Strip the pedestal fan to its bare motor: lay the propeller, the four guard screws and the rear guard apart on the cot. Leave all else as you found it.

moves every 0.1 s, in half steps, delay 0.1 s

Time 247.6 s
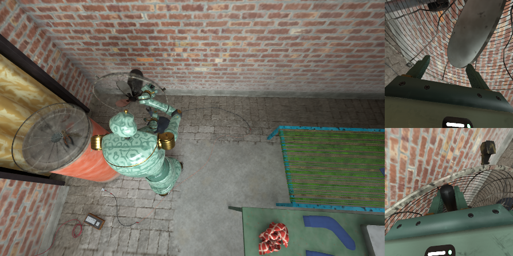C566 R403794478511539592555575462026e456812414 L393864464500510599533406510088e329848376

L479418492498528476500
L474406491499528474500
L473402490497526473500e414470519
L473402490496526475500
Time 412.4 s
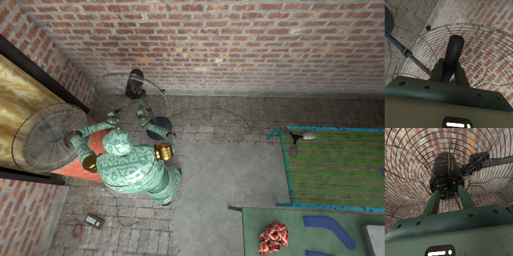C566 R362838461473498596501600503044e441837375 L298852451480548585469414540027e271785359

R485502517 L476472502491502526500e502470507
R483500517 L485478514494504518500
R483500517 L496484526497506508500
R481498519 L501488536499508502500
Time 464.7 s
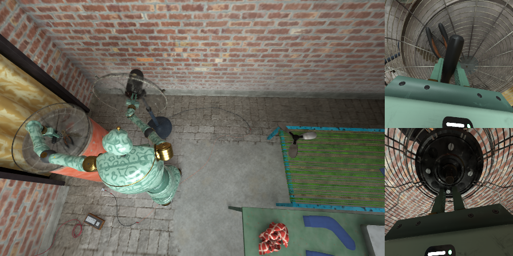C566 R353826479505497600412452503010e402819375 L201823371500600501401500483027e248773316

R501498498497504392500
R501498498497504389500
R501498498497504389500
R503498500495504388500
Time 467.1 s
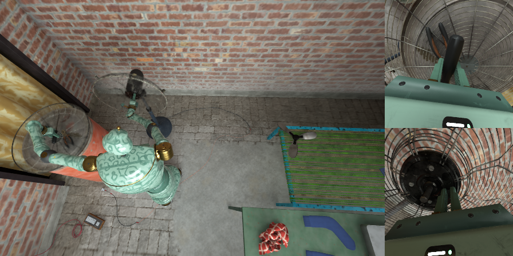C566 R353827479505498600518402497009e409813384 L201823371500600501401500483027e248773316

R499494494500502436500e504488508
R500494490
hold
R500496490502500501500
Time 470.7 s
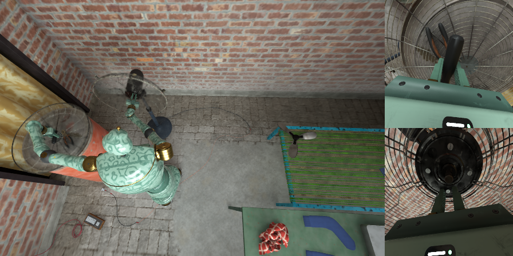C566 R352826479505497600414450503018e402820374 L201823371500600501401500483027e248773316

hold
R501498498
R501498498500500476482e510498510
R501498498498502432500
R500496500497504399500
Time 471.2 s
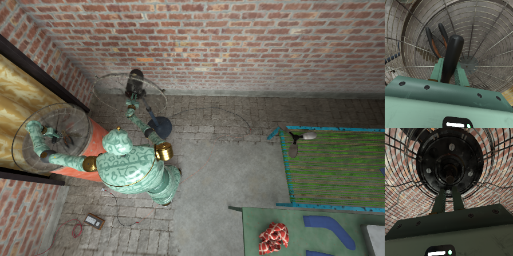C566 R353826479505497600407463504009e403819376 L201823371500600501401500483027e248773316

R500498500497504389500
R502498501497504389500
R503498500495504388500
R503496500495506388500
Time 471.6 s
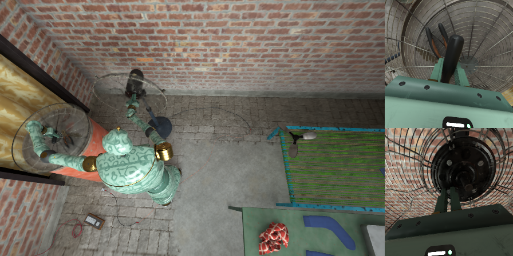C566 R352826479505497600410543506009e404819377 L201823371500600501401500483027e248773316

R503496500497506389500e506490512
R503496500497504389500
R504496501497504389500
R504496501498506390500
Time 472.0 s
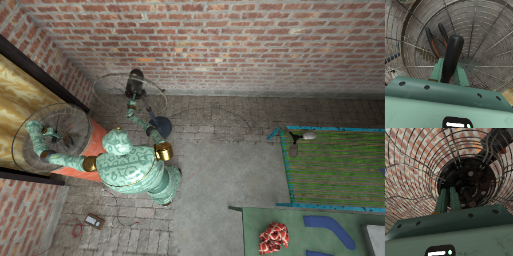C566 R352827479505498600472596503009e406818379 L201823371500600501401500483027e248773316

R504496501497506389500
R504494501497506389500
R504494501497504389500
R504494501497504389500
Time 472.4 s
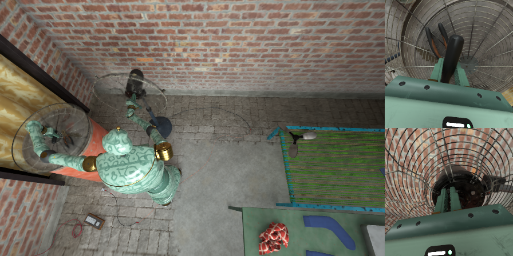C566 R352827479505498600543590500009e406817380 L201823371500600501401500483027e248773316

R504494501498504390500
R504492501498504387500
R504492501498506387500
R503492500498506390500
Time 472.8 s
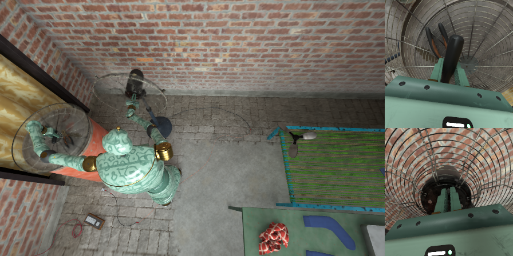C566 R352827479505498600598518496009e407816381 L201823371500600501401500483027e248773316

R503492500498504390500e505486514
R503492500498504387500
R503492500498504387500
R503492500497504389500
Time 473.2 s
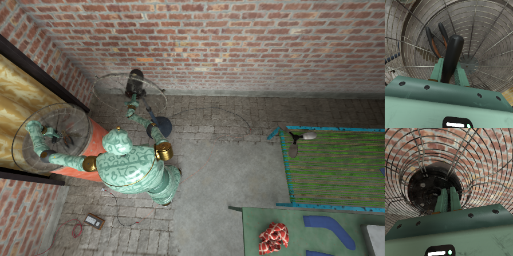C566 R352827478505498600579439494009e408813384 L201823371500600501401500483027e248772316

R502492501497504389500
R502492501498504390500
R502494501498504390500
R501494498499504413500
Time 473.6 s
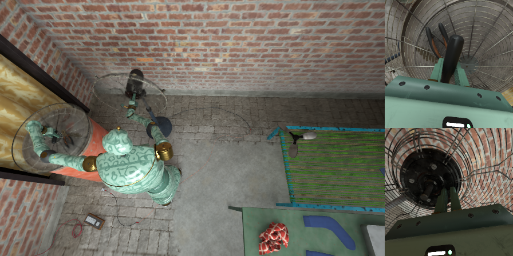C566 R352827478505498600508400497009e409811385 L201823371500600501401500483027e248772316

R502494494499502457500
R501494491501500488500
hold
hold
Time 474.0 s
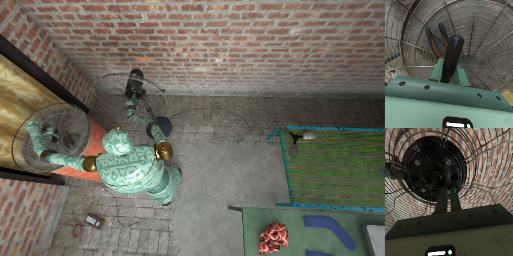C566 R352827478505498600478402499009e410811386 L201823371500600501401500483027e248773316

R501494491503498547510
R501494491505496595509
R500496493506496614500
R501502498505496612500
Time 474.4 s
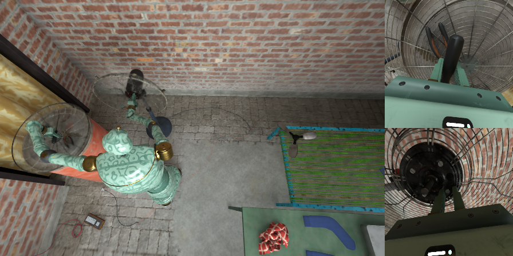C566 R352826478505497600512401497018e410812385 L201823371500600501401500483027e248772316

R500502500505496612500
R500500500505496612500
R501498498506496611500
R501498498504496610500
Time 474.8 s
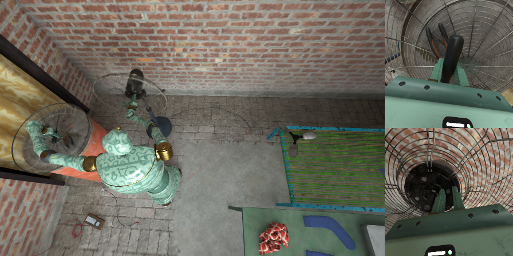C566 R352826478505497600582443494018e409815383 L201823371500600501401500483027e248773316

R500500500505494612500e498504496
R500498500505496612500
R502498501503496611500
R500500500505496612500
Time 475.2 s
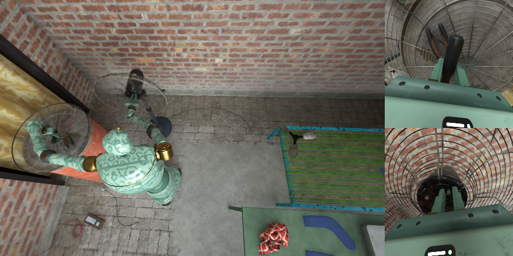C566 R352826478505497600594533496018e408817381 L201823371500600501401500483027e248772316

R501500498506496611500
R501498498506496611500
R502498501505496612500
R500500500503496611500
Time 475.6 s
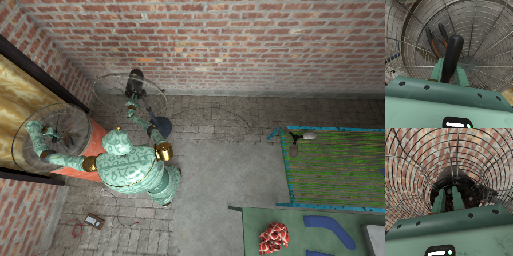C566 R352826478506497600539592501018e406818379 L201823371500600501401500483027e248772316

R501500498504496610500
R501498498506496611500
R500498500505494612500
R502500501505494612500
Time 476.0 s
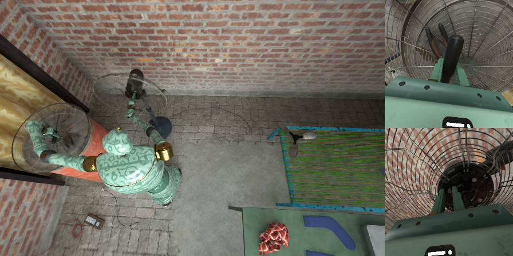C566 R352826478506497600458590505018e405819377 L201823371500600501401500483027e248772316

R502500501505496612500
R500498500503496611500
R500498500503496611500
R501498498505496612500
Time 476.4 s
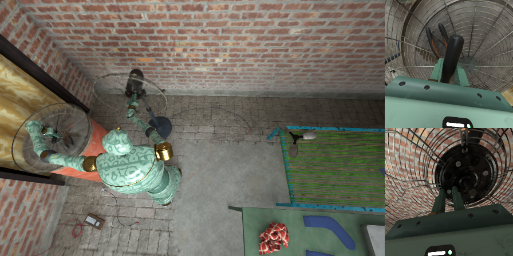C566 R352826479505497600404529506018e404819376 L201823371500600501401500483027e248772316

R501500498506496611500
R500498500505496602500
R500498500503496564500
R501498498502498524500
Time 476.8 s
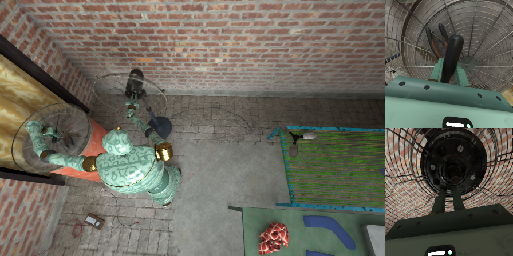C566 R352826479505497600409460504018e403820375 L201823371500600501401500483027e248772316

hold
hold
R500500500497502453482
R500498500495504408500
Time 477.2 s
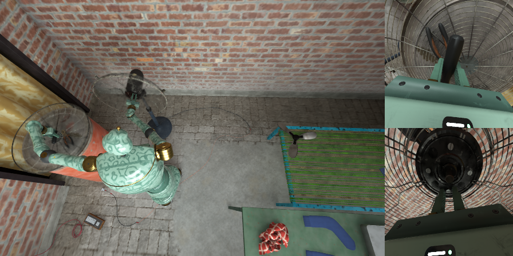C566 R352826479505497600411454503015e403820375 L201823371500600501401500483027e248772316

R500498500496504390500
R501498498497504389500e509496511
R503498500497504389500
R503498500495504388500
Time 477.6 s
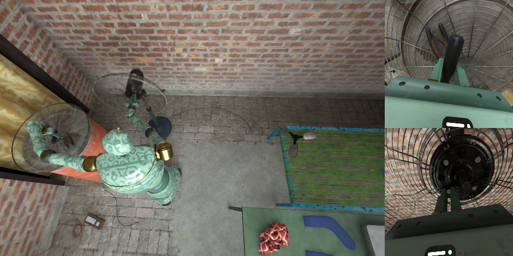C566 R352826479505497600406533506009e404819377 L201823371500600501401500483027e248772316

R503496500495506388500
R503496500497506389500
R503496500497504389500
R503496500497504389500
